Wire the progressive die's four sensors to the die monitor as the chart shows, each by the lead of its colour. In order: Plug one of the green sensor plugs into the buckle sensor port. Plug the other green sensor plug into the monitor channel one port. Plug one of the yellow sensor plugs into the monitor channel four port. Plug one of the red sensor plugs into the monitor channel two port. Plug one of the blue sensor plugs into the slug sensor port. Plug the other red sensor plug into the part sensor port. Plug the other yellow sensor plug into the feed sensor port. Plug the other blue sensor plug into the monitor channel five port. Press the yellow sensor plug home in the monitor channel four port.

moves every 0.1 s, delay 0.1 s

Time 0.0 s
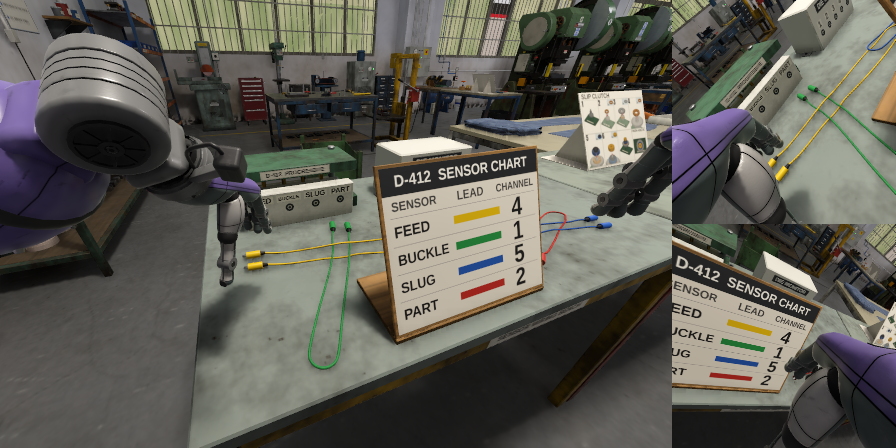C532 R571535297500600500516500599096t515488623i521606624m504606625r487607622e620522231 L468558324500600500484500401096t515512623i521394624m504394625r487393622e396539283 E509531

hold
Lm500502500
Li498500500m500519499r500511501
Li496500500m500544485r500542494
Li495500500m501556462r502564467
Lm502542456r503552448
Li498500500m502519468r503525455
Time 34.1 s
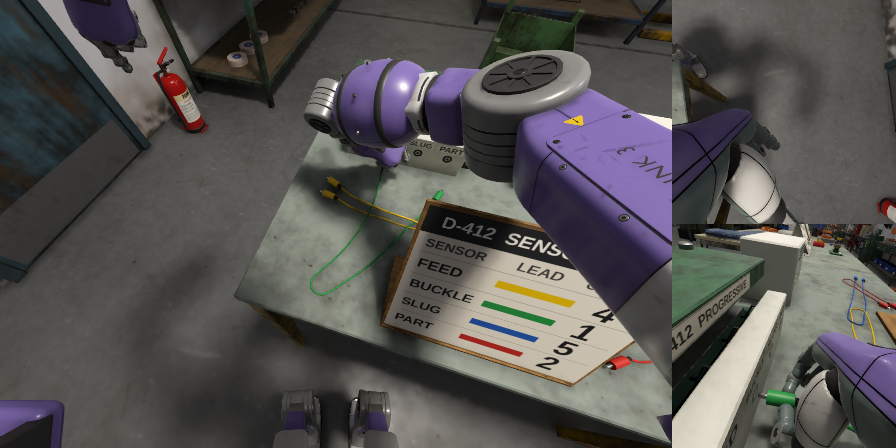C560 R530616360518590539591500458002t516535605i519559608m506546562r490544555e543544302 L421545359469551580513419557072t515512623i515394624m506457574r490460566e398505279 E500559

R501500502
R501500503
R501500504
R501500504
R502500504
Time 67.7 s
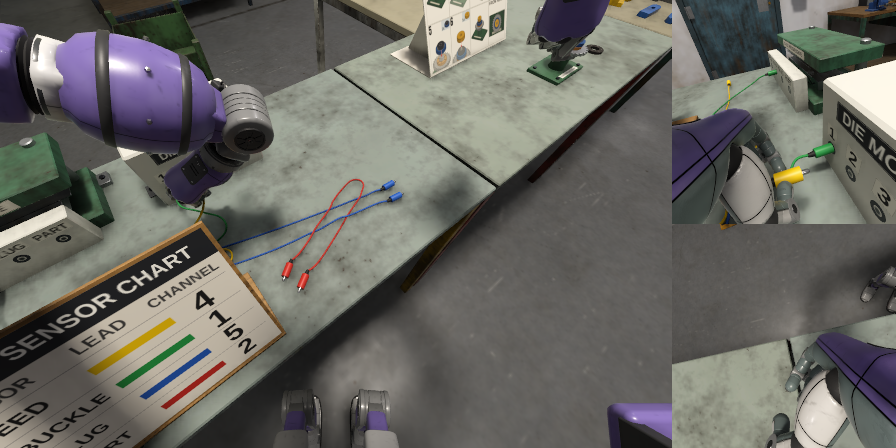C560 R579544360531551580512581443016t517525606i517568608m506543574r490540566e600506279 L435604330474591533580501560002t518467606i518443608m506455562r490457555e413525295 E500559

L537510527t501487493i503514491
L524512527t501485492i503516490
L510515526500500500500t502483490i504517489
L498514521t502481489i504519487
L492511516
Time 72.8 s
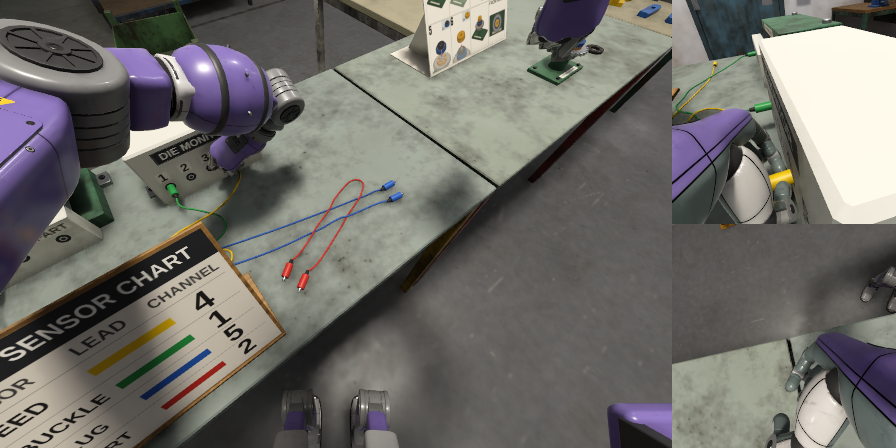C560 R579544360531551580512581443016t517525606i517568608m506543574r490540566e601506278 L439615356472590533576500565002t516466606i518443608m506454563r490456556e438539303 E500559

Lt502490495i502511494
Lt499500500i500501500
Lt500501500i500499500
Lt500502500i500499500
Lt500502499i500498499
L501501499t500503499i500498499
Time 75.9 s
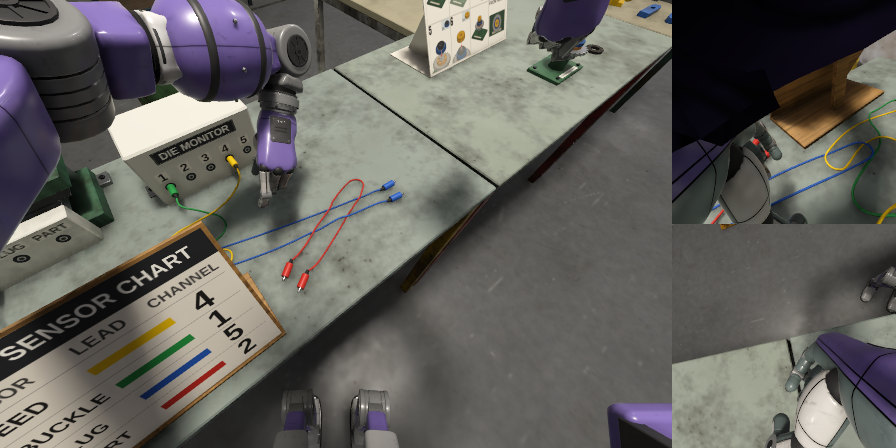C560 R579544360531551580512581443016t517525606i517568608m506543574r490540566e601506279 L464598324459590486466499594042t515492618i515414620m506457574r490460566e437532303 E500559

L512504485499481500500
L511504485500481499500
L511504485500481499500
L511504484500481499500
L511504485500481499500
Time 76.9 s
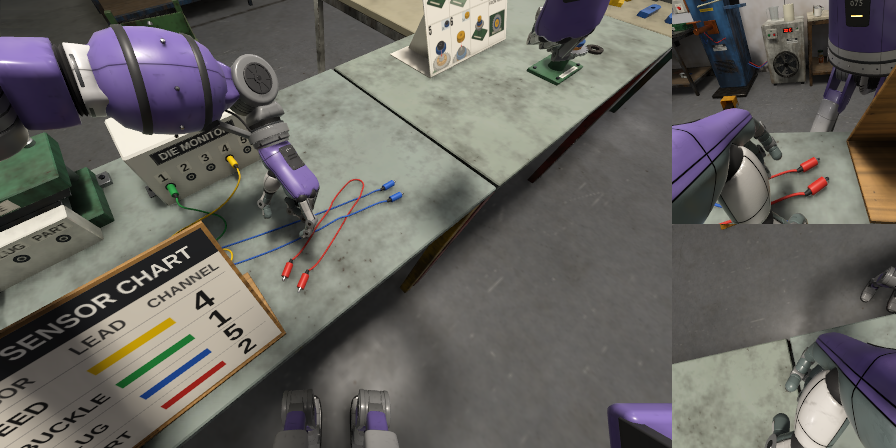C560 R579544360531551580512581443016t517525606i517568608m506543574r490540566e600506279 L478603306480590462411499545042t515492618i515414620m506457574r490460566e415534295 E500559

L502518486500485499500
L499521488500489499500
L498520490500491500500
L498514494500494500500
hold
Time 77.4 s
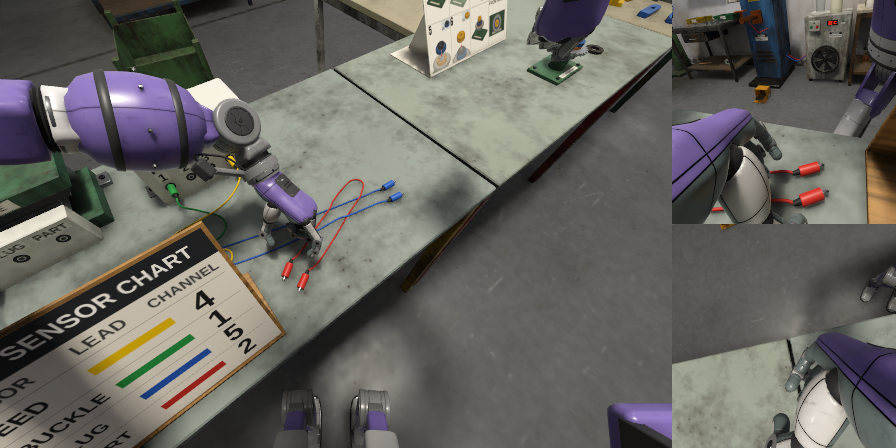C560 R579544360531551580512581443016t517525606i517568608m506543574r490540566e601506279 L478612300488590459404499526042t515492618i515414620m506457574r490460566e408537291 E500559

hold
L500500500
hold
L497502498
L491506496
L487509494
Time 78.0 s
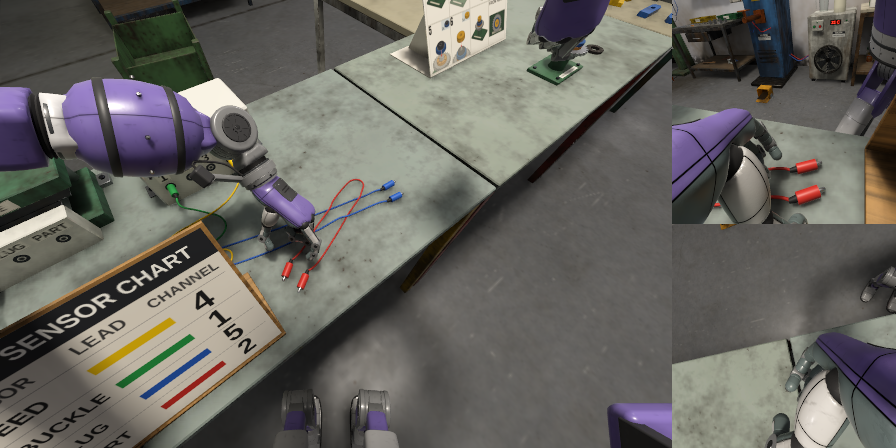C560 R579544360531551580512581443016t517525606i517568608m506543574r490540566e600506279 L477613299489591459403500525042t515492618i515414620m506457574r490460566e407538290 E500559

L486510493500501500500
L487512493
L491514493500501500500
L498513493
L506510493
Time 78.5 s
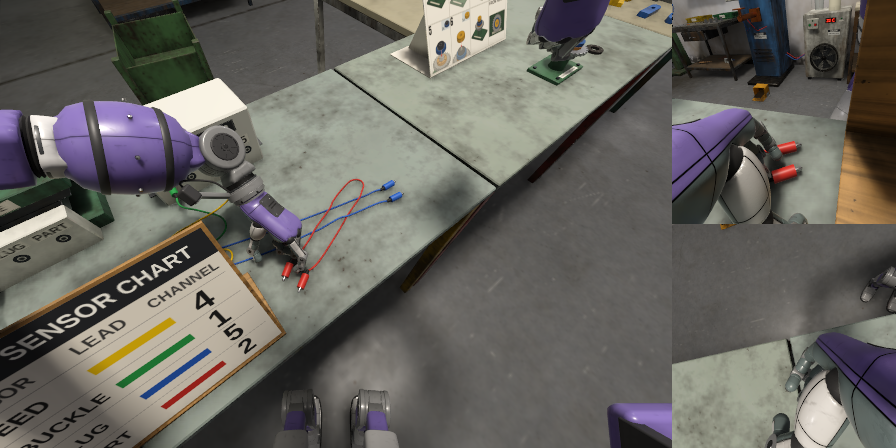C560 R579544360531551580512581443016t517525606i517568608m506543574r490540566e601506279 L471620295489591459404500527042t515492618i515414620m506457574r490460566e403541287 E500559

L511505496
L512502501
L509500504
hold
hold
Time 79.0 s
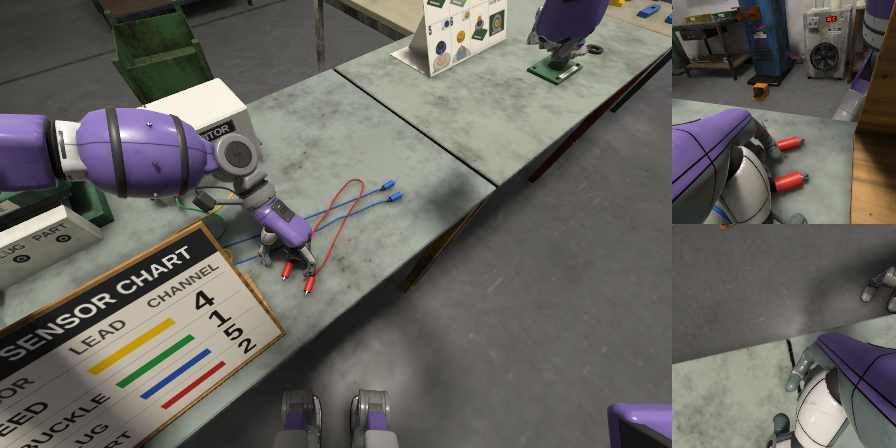C560 R579544360531551580512581443016t517525606i517568608m506543574r490540566e600506279 L476622295489591459404500527042t515492618i515414619m506457574r490460566e406543289 E500559

Lt500498497i500503496
Lt501491488i501508488
Lt501488489i501512489
Lt501490492i501511493
Lt501492497i501509498
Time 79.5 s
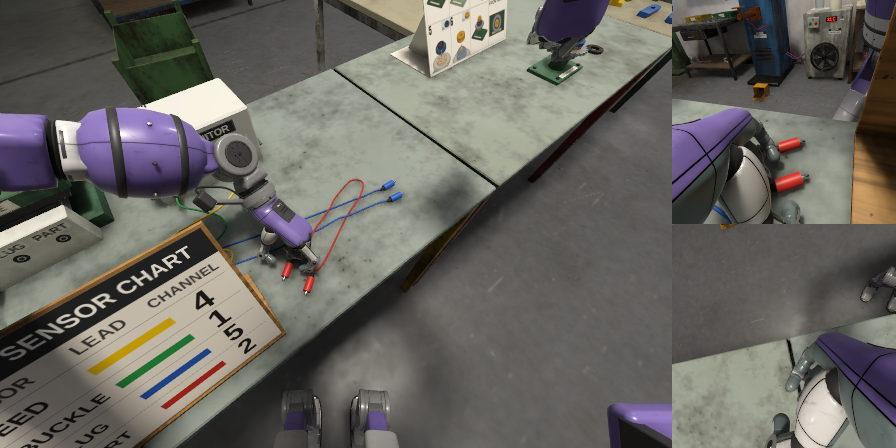C560 R579544360531551580512581443016t517525606i517568608m506543574r490540566e600506279 L476622295489591459404500527027t516482608i516424608m506457574r490460566e406543289 E500559

Lt500496499i500500499
Lt501490497i501505497m500500498r500500498
Lt500500499i500502500m500500501r500500501
Lt500501500m500500501r500500501
Lt500501500i500502500m500500501r500500501
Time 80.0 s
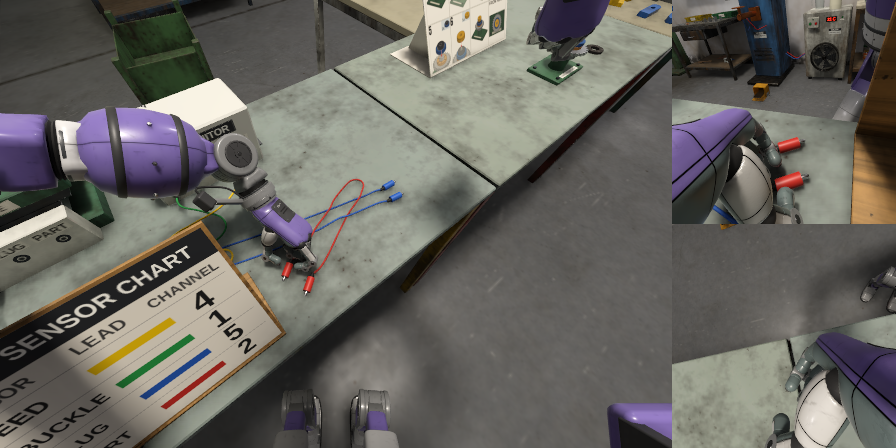C560 R579544360531551580512581443016t517525606i517568608m506543574r490540566e601506279 L476622295489591459404500527015t517474605i517431607m506457574r490460566e406543289 E500559

Lt501491498i502509497m500500497r500500497
Lt500500501i500501500m500499500r500500499
Lt500502501i499497501m500500501r500500501
L500501500i499495502r500500502
L500502500
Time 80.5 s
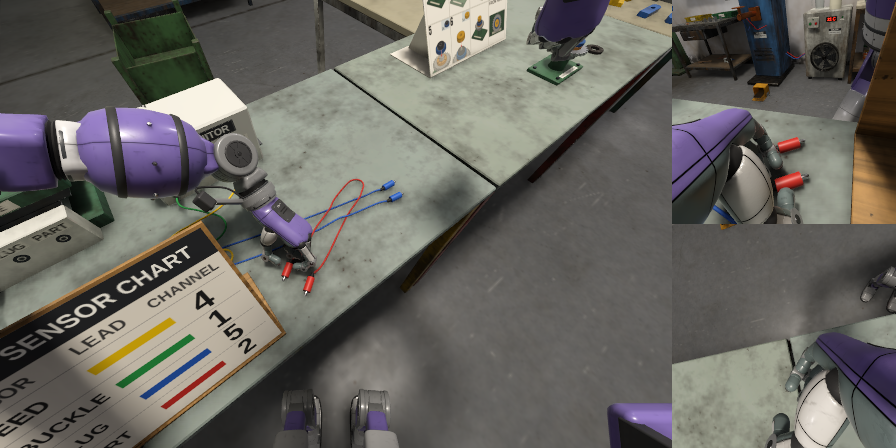C560 R579544360531551580512581443016t517525606i517568608m506543574r490540566e601506279 L476622295489591459404500527015t517474606i517433607m506456574r490460566e406543289 E500559

L500503500
L500503500
L501503500
L501504499
L500505499
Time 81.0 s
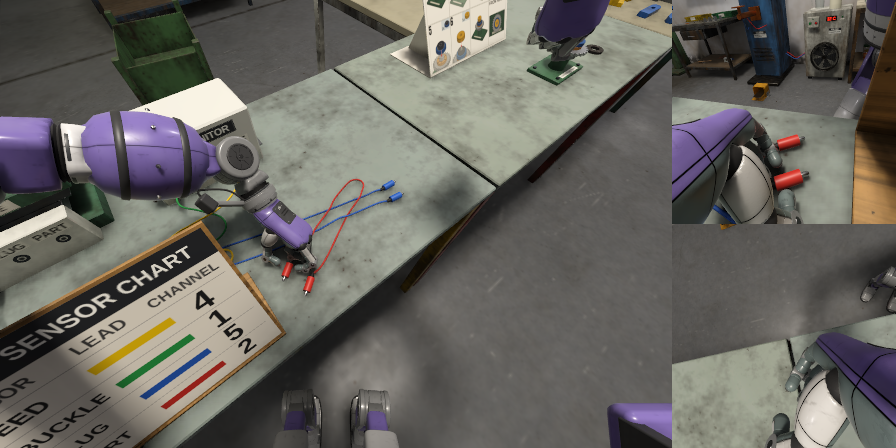C560 R579544360531551580512581443016t517525606i517568608m506543574r490540566e601506279 L476623295489591459404500527016t517475606i517432607m506457574r490460566e407544289 E500559

L500505500
L500505500
L500504500
hold
hold
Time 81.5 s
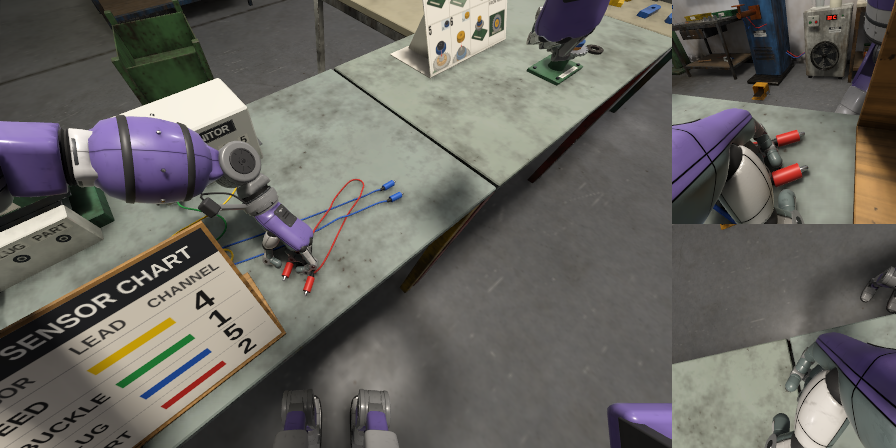C560 R579544360531551580512581443016t517525606i517568608m506543574r490540566e601506279 L476626295489591459404500527016t518475606i517432607m506457574r490460566e407545289 E500559

Lt500498501i500502501
Lt500496501i500504501
L500502499i500505500
L500502499t500496500i501505500
Li500505500
Lt499497500i500505500
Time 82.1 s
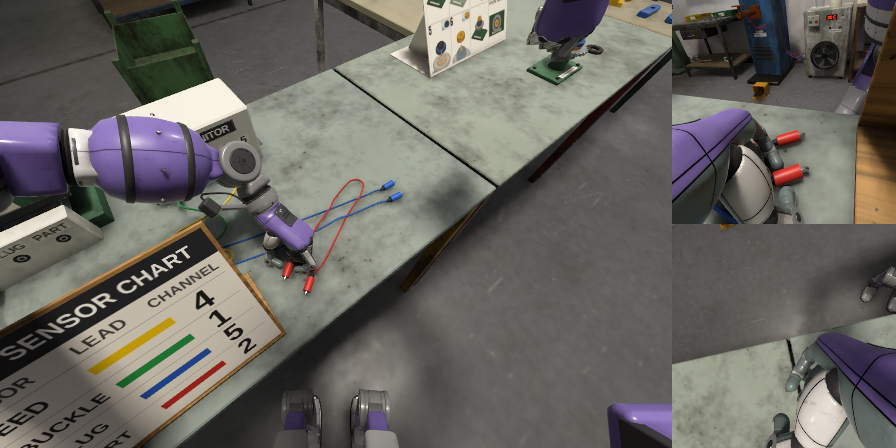C560 R579544360531551580512581443016t517525606i517568608m506543574r490540566e600506279 L476625295489591459404500527010t518472606i518436608m506457574r490460566e407545289 E500559

Lt499497500i500505500
Lt499497500i500505500
Lt499497500i500505500
Lt500497499i501504499m500500499r500500499
Lt501488495i502511494m500500497r500500497
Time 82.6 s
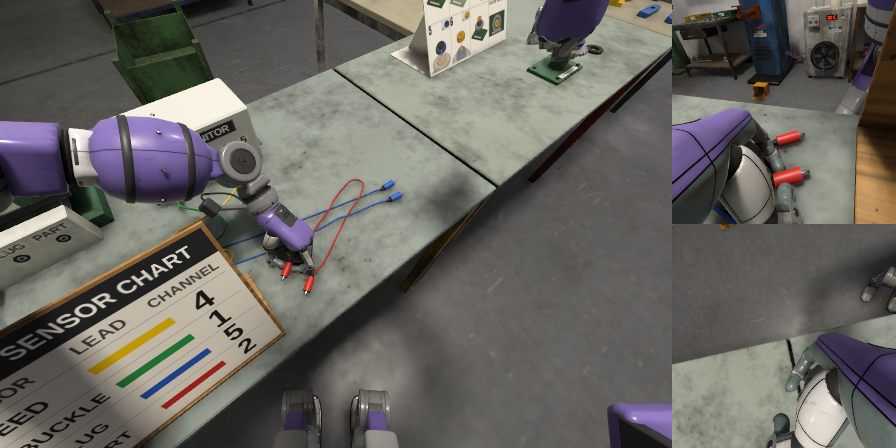C560 R579544360531551580512581443016t517525606i517568608m506543574r490540566e600506279 L476625295489591459404500527004t518469606i518442608m506457574r490460566e407545289 E500559

Lt502481490i504517489
Lt502480489i504518488m500500497r500500497
Li504518488m500500497r500500497
Lm500500497
Lm500500497r500500497
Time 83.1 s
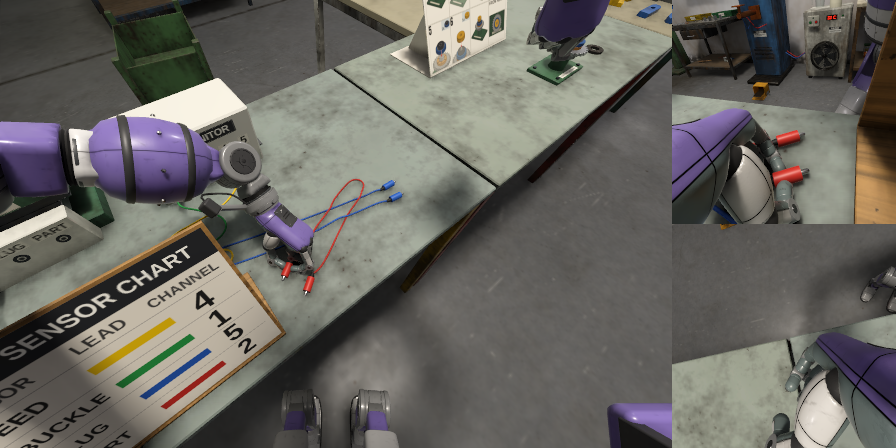C560 R579544360531551580512581443016t517525606i517568608m506543574r490540566e600506279 L476626295489591459404500527001t518466606i519443607m506457570r490460562e407545289 E500559

Lt502481489m500500497r500500497
L499499499
L499490499m500500497r500499497
L499480500500501500500t502482490i504517489m500500497
L498475504500506499500t501487493i503514493r500499498
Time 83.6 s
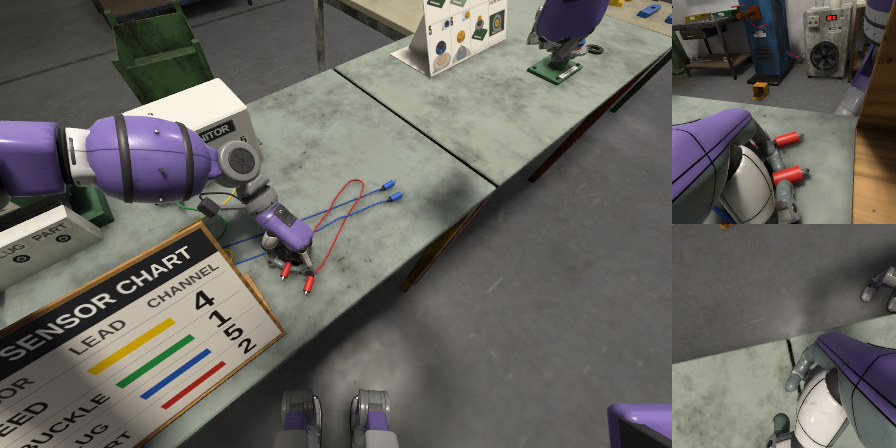C560 R579544360531551580512581443016t517525606i517568608m506543574r490540566e601506279 L476624294489591459404500527001t518466606i519443607m507457566r490459558e407544289 E500559

L495475507500511499500t501491496i502510496m500499498r500499498
L492485509499515499500
L491495511499518499500i502511494m500499499r500498499
L491499511499519499500t501488494i502513492
L491499511499519499500t501486492i503515490
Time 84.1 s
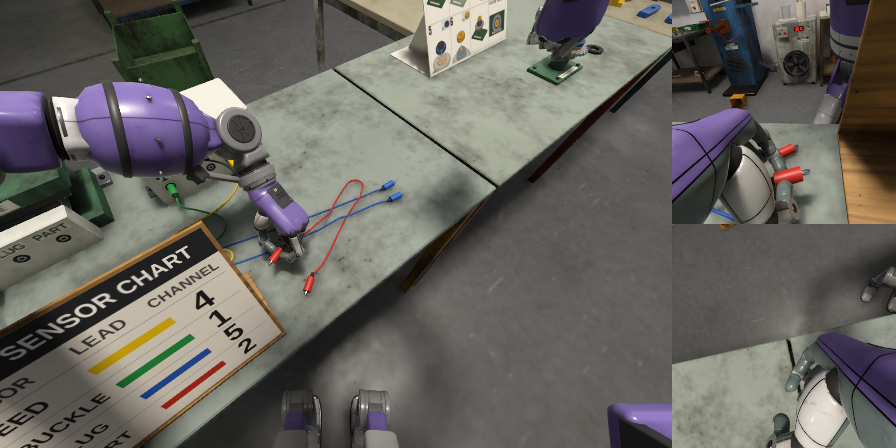C560 R579544360531551580512581443016t517525606i517568608m506543574r490540566e601506279 L473614298482591462412502547002t518466606i519442609m507455563r490457555e410540292 E500559

L491500510499519499500t501484491i503517489
L491500511499519499500t501486492i500515491
L491500511498519499500t502487493i502514492
L490499511498519499500t502486493
L490500510499519499500t502488494i502513493
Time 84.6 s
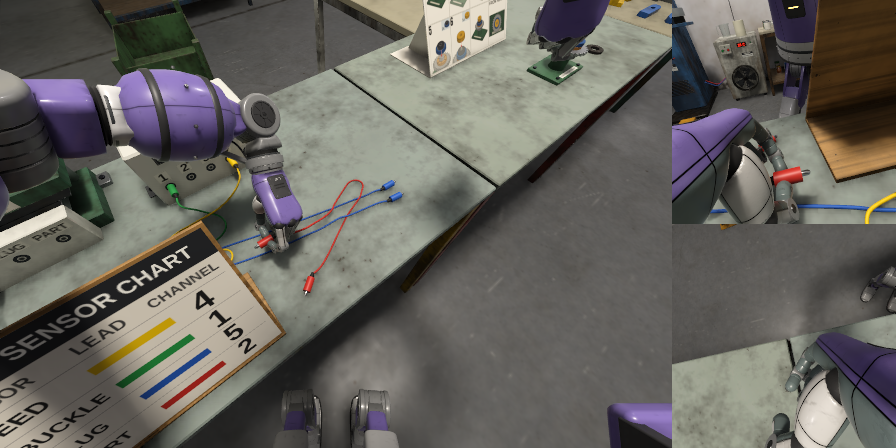C560 R579544360531551580512581443016t517525606i517568608m506543574r490540566e601506279 L467614305472591468434506575002t518466606i520443608m507455563r490456555e419541297 E500559

L491500510499518500500t502486493i503514492
L490500510499519500500t502488494i503513493
L490499510498519500500t501486492i503514491
L490499511498519500500t501487493i503514492
L491499511499519500500t501486492i503514491
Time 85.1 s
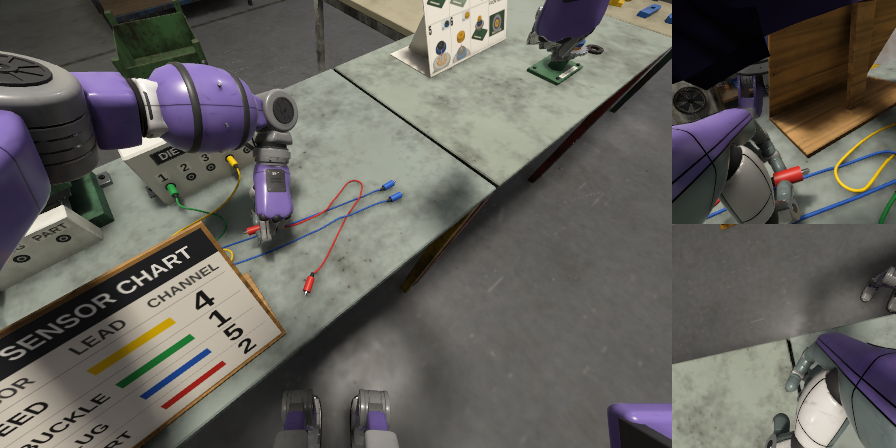C560 R579544360531551580512581443016t517525606i517568608m506543574r490540566e600506279 L461614311464590477465510593002t518466606i518443608m507455563r490456555e428542300 E500559

L491500510499519500500t501488494i502513493
L490500510498519500500t501489494i502512493
L489499510498519500500t501491496i500510495
L490499510499519500500t502489494i495510494
L489499510499519501500t503490495
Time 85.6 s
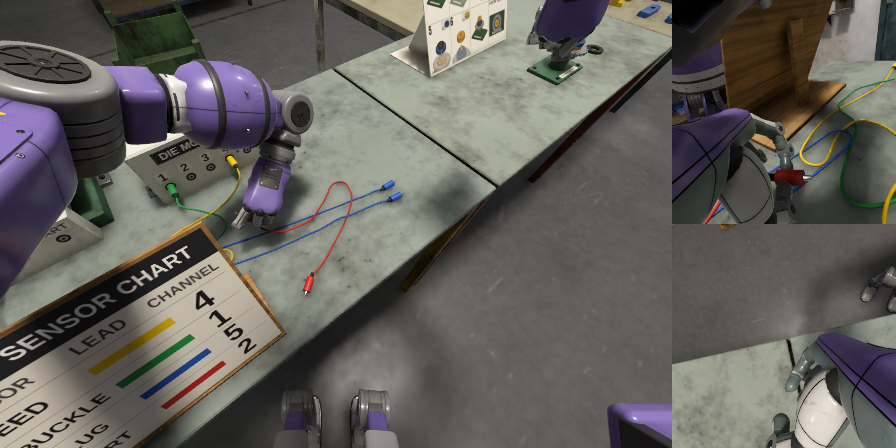C560 R579544360531551580512581443016t517525606i517568608m506543574r490540566e600506279 L456614317458590488500513599001t516466606i526444608m507455563r490456555e435541302 E500559

L488498509499519501500i499510495
L486497507498519501500e501490502
L484497506498519501500t502490495
L480495504498519501500
L476493502499519501500
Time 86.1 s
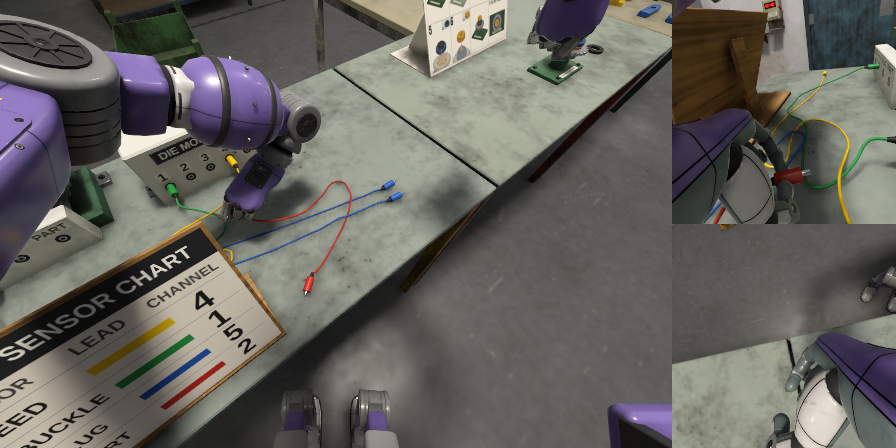C560 R579544360531551580512581443016t517525606i517568608m506543574r490540566e600506279 L448612322455589501534516592002t518466607i520443609m507455563r490456555e436537303 E500559

L474493503499519501500
L473494507498518501500
L472498513498518501500
L473502518499517501500
L478507519499512501500t502489494i501511493
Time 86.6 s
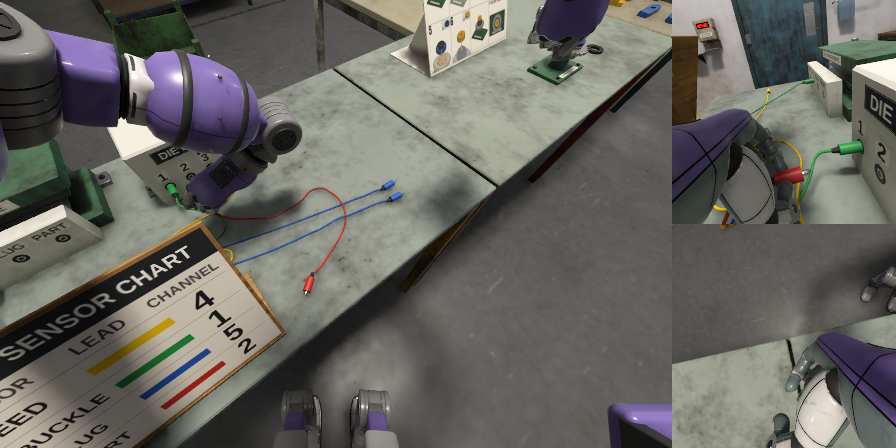C560 R579544360531551580512581443016t517525606i517568608m506543574r490540566e601506279 L434609326457589514564519574002t518466607i520443609m507455563r490456555e427531301 E500559

L483511517500508501500t502487493i501513492
L489512514500505501500t502485492i501515491
L492509511500504500500t502483491i501516490
L496505506t503482489i502518488
Lt503482490i502517489
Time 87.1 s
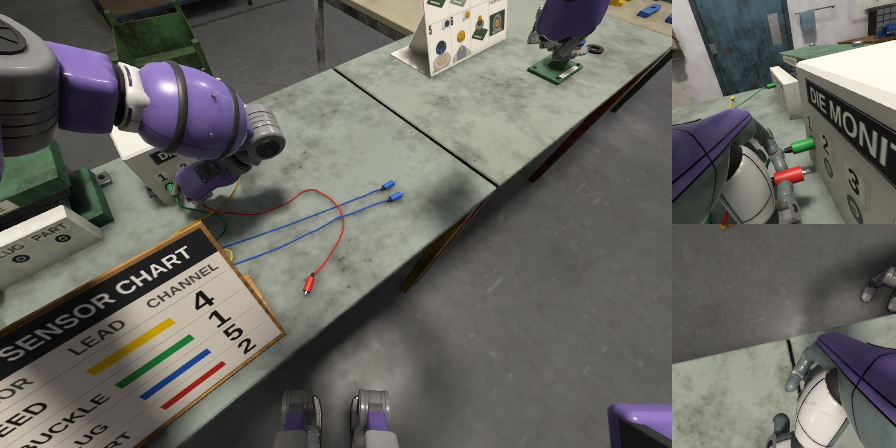C560 R579544360531551580512581443016t517525606i517568608m506543574r490540566e601506278 L426614335458589519575521563002t519466606i520443609m507455563r490456555e426533300 E500559

Lt502487493i502512493m500499499
Lt501491496i502509496
Li502509495
L499499502500502500500
L497499504499503499500i501510494m500500501
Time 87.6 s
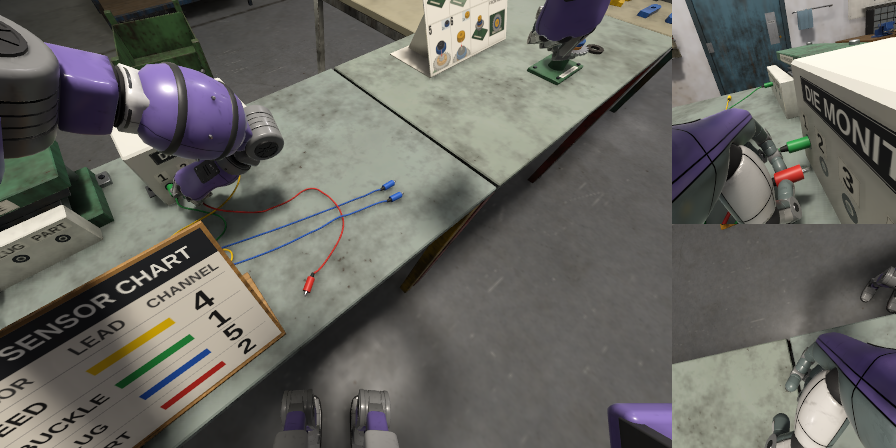C560 R579544360531551580512581443016t517525606i517568608m506543574r490540566e601506279 L425615335459589520575521563003t520466606i519442609m507454562r490456555e426533300 E500559

L497500505498503499500
L497500504498502499500
L497500504
L497500503
L498500503500501500500
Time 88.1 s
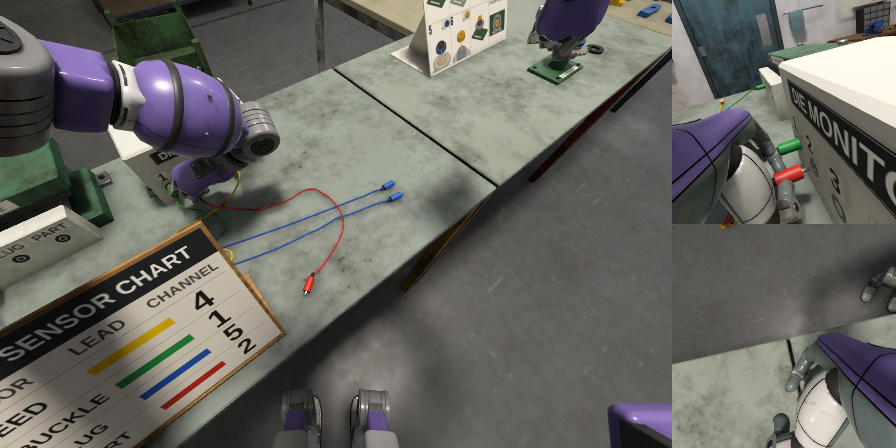C560 R579544360531551580512581443016t517525606i517568608m506543574r490540566e601506279 L424614337461590520578521559003t520466606i518443609m506454563r490456555e425532300 E500559

L498500503
L498500503
L497500503
Lt500489495i502512493
Lt501487493i503514491
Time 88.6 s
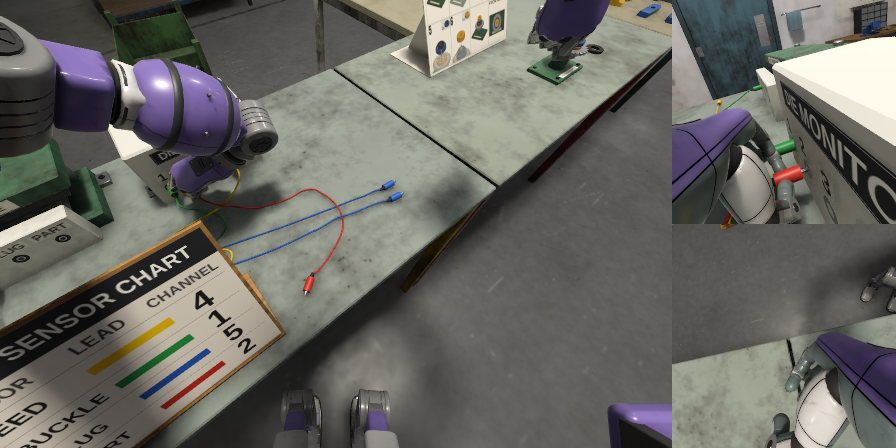C560 R579544360531551580512581443016t517525606i517568608m506543574r490540566e600506279 L423614339461590520578521559003t519466606i518442609m506454563r490456555e425533300 E500559

Lt501485492i503515490
Lt502483491i504517489
Lt502482490i504519488
Lt503481489i504519486
L499500502i504519487
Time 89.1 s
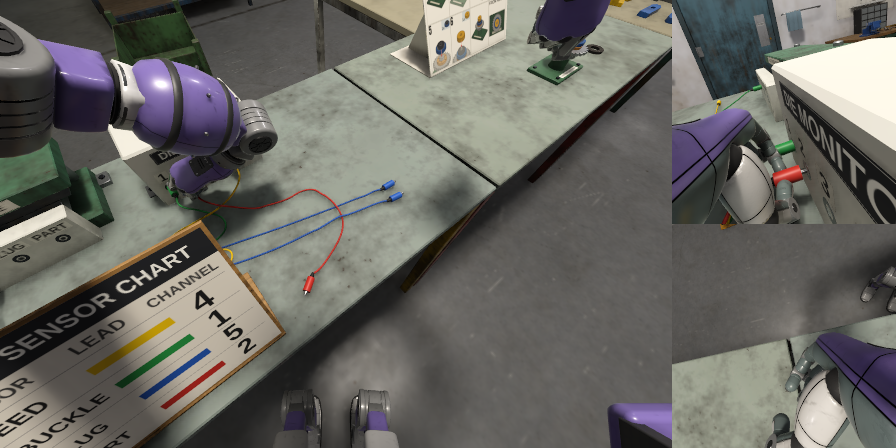C560 R579544360531551580512581443016t517525606i517568608m506543574r490540566e600506279 L423614339461590520578521559002t518466606i518443609m506454563r490456555e425533300 E500559

L497500504500499500500
L496500506
L495500508
L494500510500499500500
L493500511
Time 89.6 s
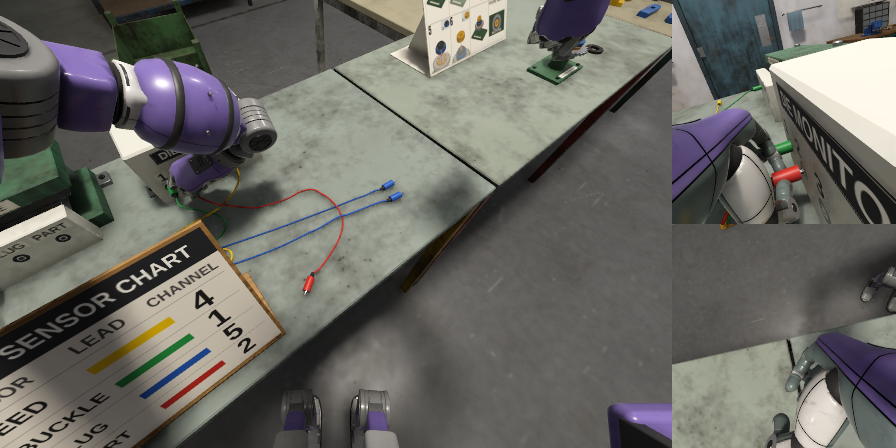C560 R579544360531551580512581443016t517525606i517568608m506543574r490540566e600506279 L422615340461590519578521559002t518465605i519443608m506454563r490456555e426533301 E500559

L493500511
Lt502482490
hold
hold
hold
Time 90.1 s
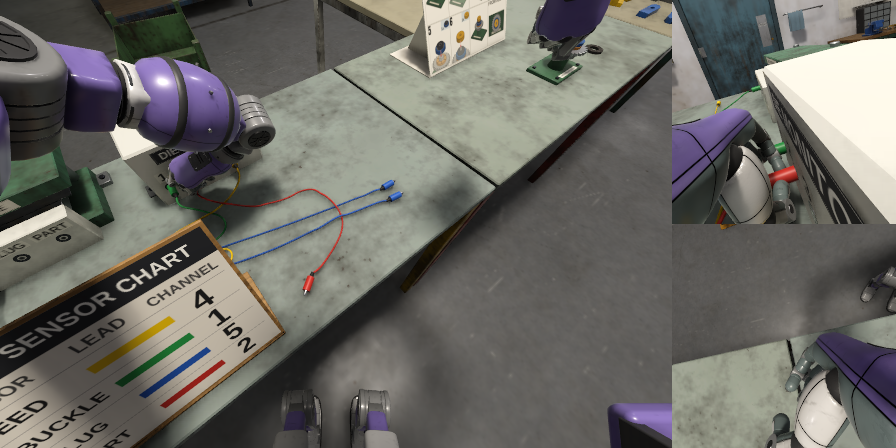C560 R579544360531551580512582443016t517525606i517568608m506543574r490540566e600506279 L421615342461590519577521560002t515465605i518442609m506454563r490456555e426534301 E500559

L496500505
L497500504
L498500502
L499499501
L500499500
L501500499
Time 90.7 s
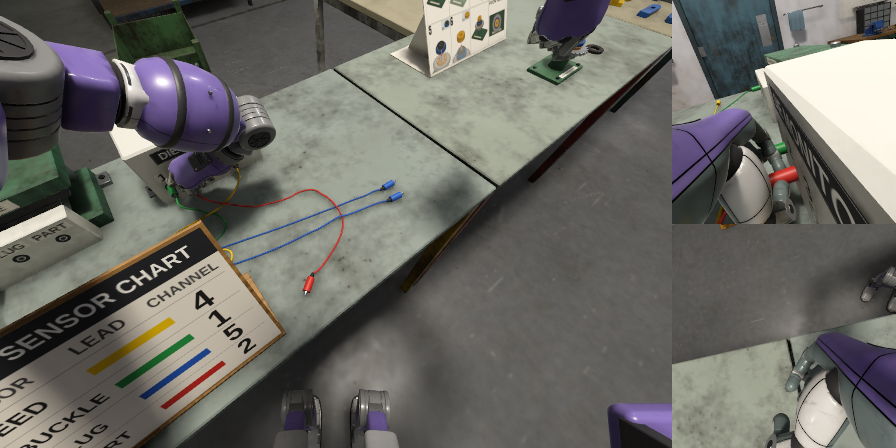C560 R579544360531551580512581443016t517525606i517568608m506543574r490540566e600506279 L421614341461590519577521560002t516465605i519442609m506454563r490456555e426534300 E500559

hold
hold
Lt502487493i502515491
Lt501496498i501506497
Lt500501500i499500500
Lt500502500i499499500
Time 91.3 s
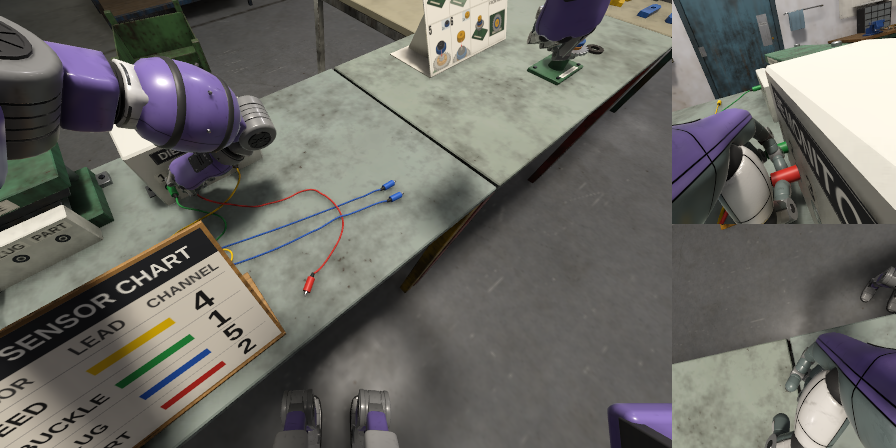C560 R579544360531551580512581443016t517525606i517568608m506543574r490540566e600506279 L422614341461590519577521560002t517465605i520441609m506454563r490456555e426533300 E500559

Lt499502500i499499499
Lt500502500i500499499
Lt500506502i499494499m500501502r500501502
Lt501507502i499493499m500502506r500502506
Lt501504500i499495499m500502507r500503507
Lt501499499i500499499m500501507r500502507
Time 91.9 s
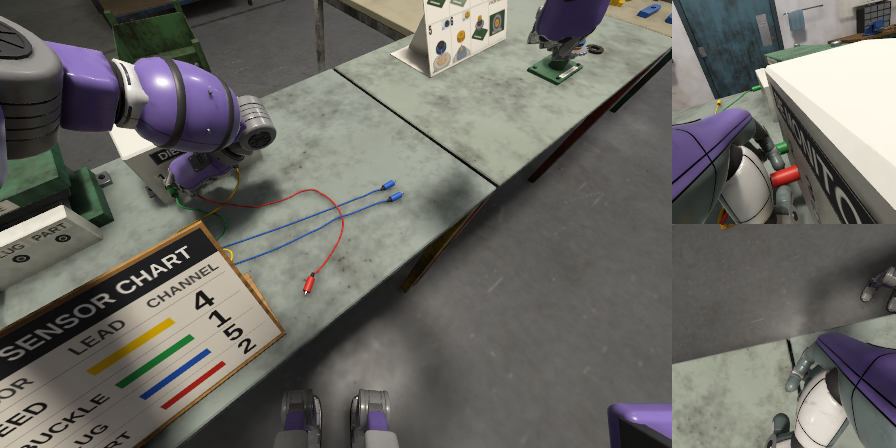C560 R579544360531551580512581443016t517525606i517568608m506543574r490540566e601506279 L422614341461590519577521560012t516472607i518435608m506456565r490458557e426533300 E500559

L501498499i500501500m500500506r500501505
L505489497t500498500
L511480496t500504500i499497500r500500502
L522478494501505499500t499510501i499491500
L531481494501511499500t498513503i498486502
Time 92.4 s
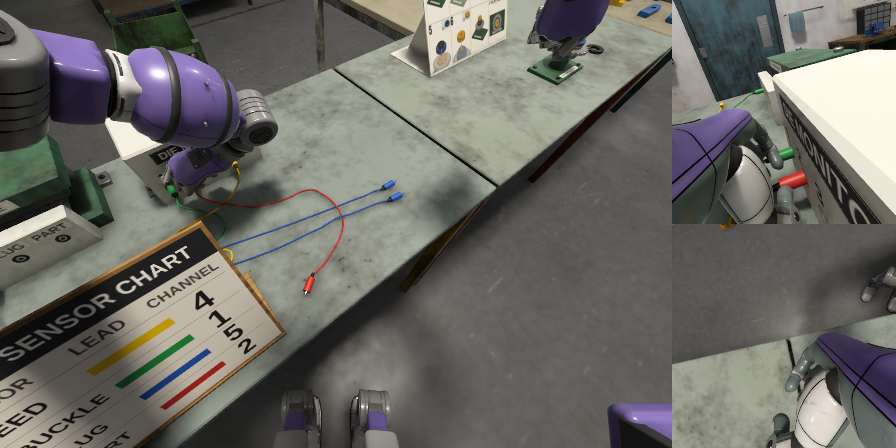C560 R579544360531551580512581443016t517525606i517568608m506543574r490540566e601506279 L424610340461590519577521560012t517472606i518434608m506456574r490460565e426530300 E500559

L536488495501515499500t497516511i498484511
L537496496501517498500t498512511i499490510e514489504
L537499496501518498500i499494508
L537499496501519498500i500498502
L536499497501518498500t500501501
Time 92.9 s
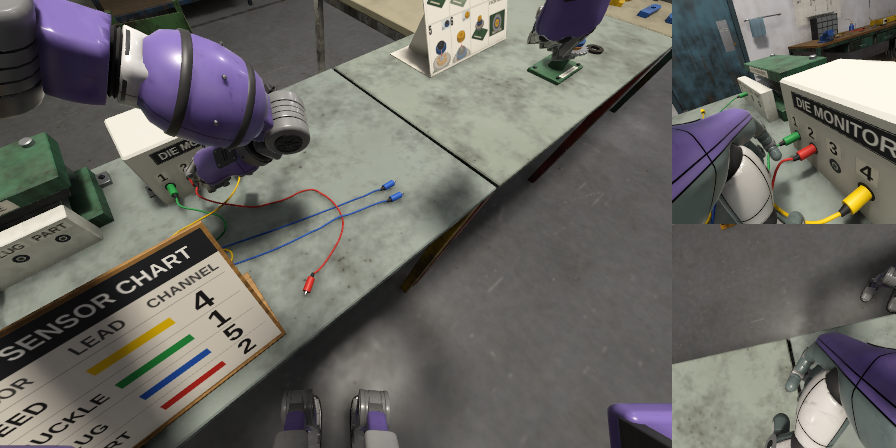C560 R579544360531551580512581443016t517525606i517568608m506543574r490540566e601506279 L443604337470590531591518536041t514491618i515415619m506456574r490460566e431523302 E500559

L537499497501518497500
L537499496500518497500
L537499496500518498500
L537499497500518498500
L536499498500518497500
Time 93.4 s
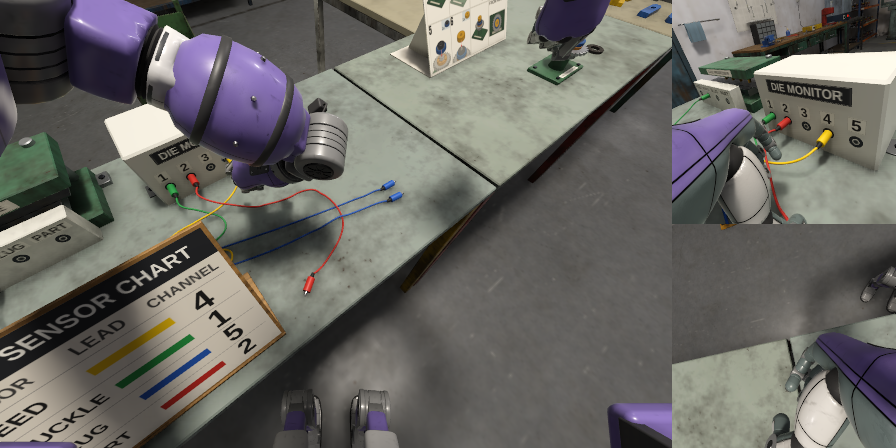C560 R579544360531551580512581443016t517525606i517568608m506543574r490540566e601506279 L464604336486591539599513504042t515492619i515414619m506456574r490460566e439522303 E500559

L536499497500518497500
L536499497500518498500e509506501
L536499498500518498500e508507501
L536499498500518497500
L537499497500519497500e511501501
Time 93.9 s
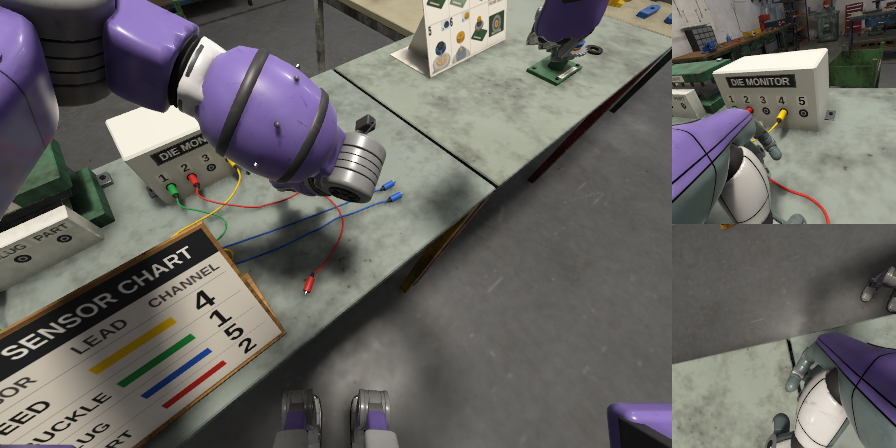C560 R579545360531551580512581443016t517525606i517568608m506543574r490540566e600506279 L484604335504591541595509470042t514492619i515414619m506456574r490460566e446523304 E500559

L536498498500518498500e506507501
L537499498499518498500e507507501
L536499498499518497500
L537499498499519497500
L536499498499518498500
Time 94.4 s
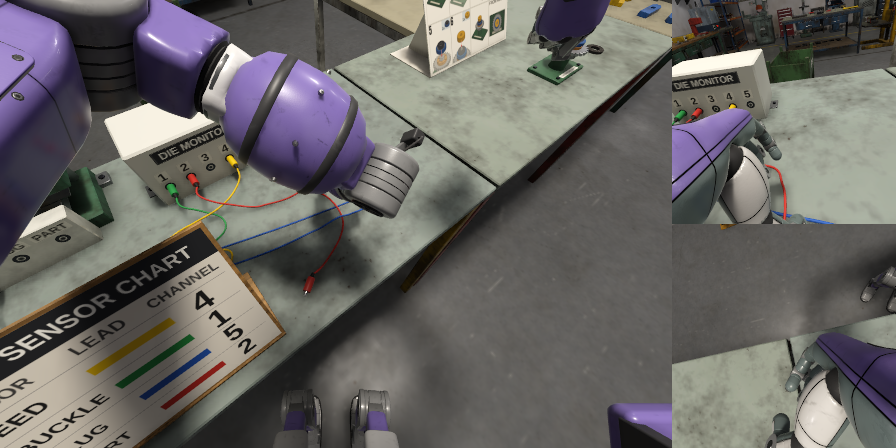C560 R579544360531551580512581443016t517525606i517568608m506543574r490540566e601506279 L505603333521591535580505440042t514492619i515414619m506456574r490460566e452524304 E500559

L536502499499518498500
L535505500498517498500
L527512502498514498500
L519519505499510498500
L513521505500507499500e502519500
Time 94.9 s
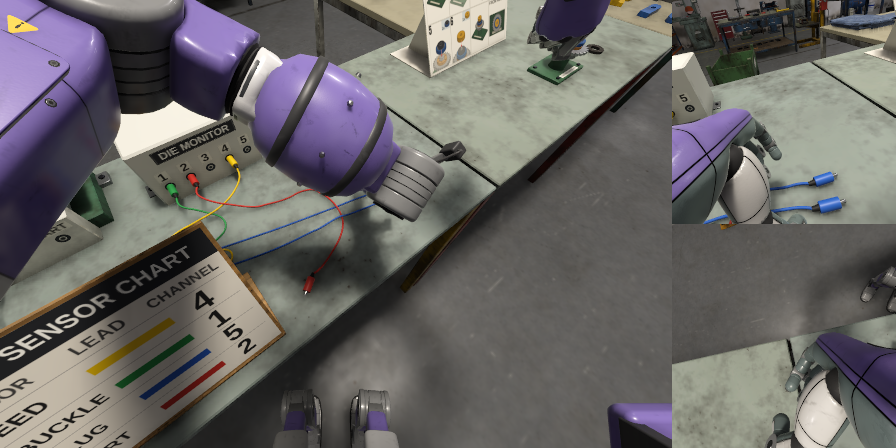C560 R579544360531551580512581443016t517525606i517568608m506543574r490540566e600506279 L524605332534591524557501418042t514492619i515414619m506456574r490460566e458525304 E500559

L508518504500505499500e498522499
L503511503e497515499
L500504501e498506500
hold
hold
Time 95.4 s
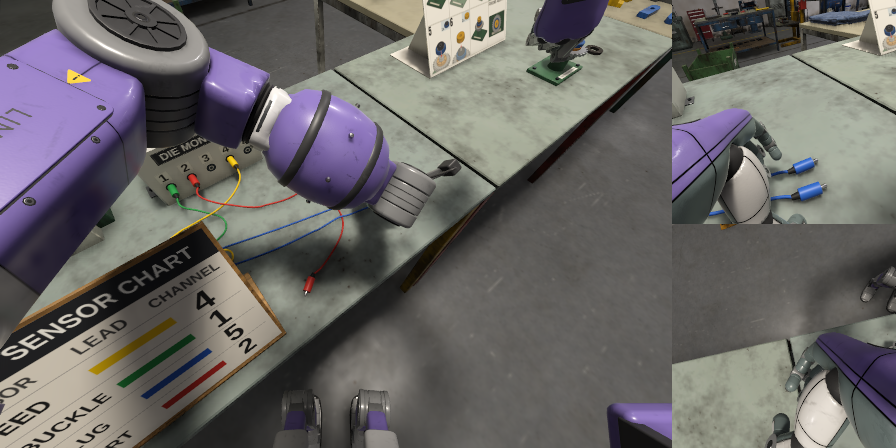C560 R579545360531551580512581443016t517525606i517568608m506543574r490540566e601506279 L528613334537591521550500414042t514492619i515414619m506456574r490460566e458534304 E500559

hold
hold
hold
L499500500
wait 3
L506504498
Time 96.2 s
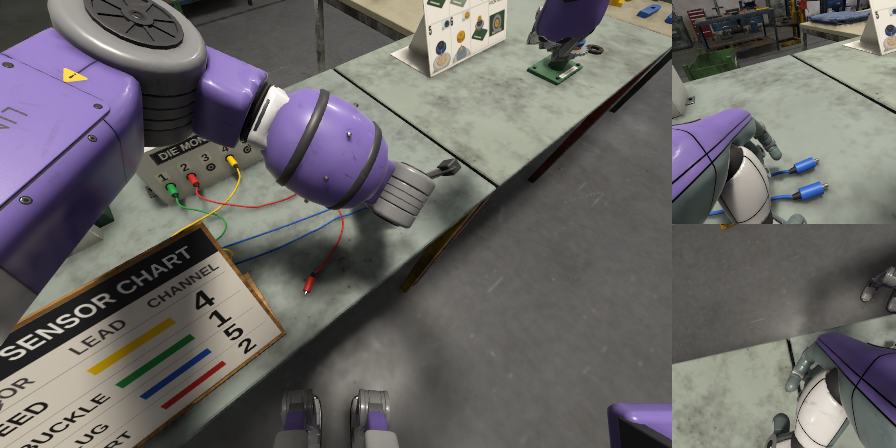C560 R579544360531551580512581443016t517525606i517568608m506543574r490540566e601506279 L528613334537591521550500414042t514492619i515414619m506456574r490460566e458533304 E500559

L511508496e508514498
L513511495e507522497
L512511496e505524496
L510513498e504525495
L508513501e502524495
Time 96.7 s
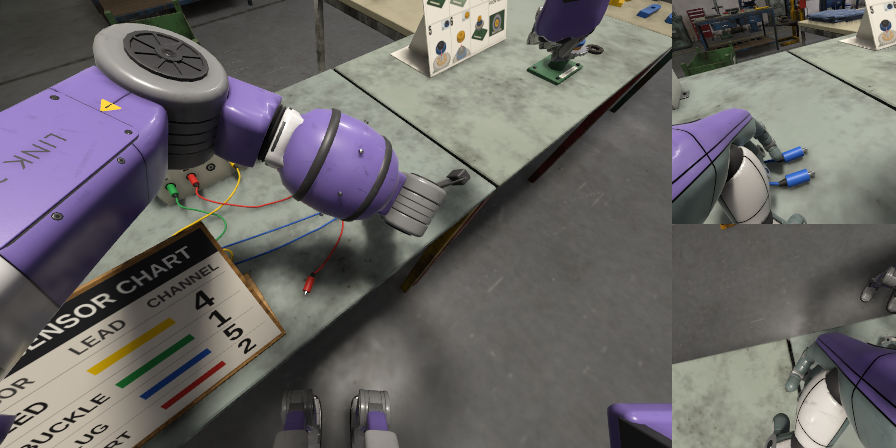C560 R579544360531551580512581443016t517525606i517568608m506543574r490540566e600506279 L533617332536591521550499414042t514492619i515414619m506456574r490460566e461541303 E500559

L504511505e500519496
L499508509e497512497
L495504512500501500500
L493502513
L496501508e499495502
